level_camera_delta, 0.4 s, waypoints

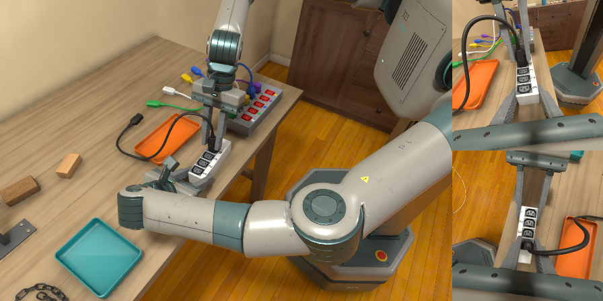R -29 582 550, -12 96 -24, -88 0 47, 29. L -62 634 475, 38 57 73, 88 0 -47, 50. Camera 661, 1 75 67, 100 -2 0

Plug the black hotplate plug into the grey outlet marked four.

R500518500500500500471 L501504500499500500490
